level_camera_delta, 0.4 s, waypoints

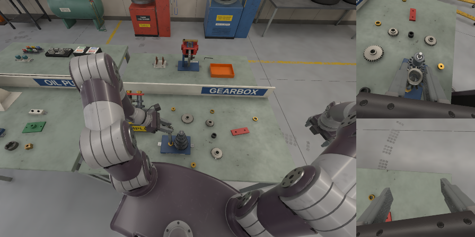R 632 568 289, 44 89 9, 20 1 -98, 94. L -48 628 359, 74 67 7, 10 -1 -99, 31. Base. Camera 1679, 0 83 55, 100 0 0

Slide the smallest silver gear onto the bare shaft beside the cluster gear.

R500500500 L500509500500500500469 B500500500
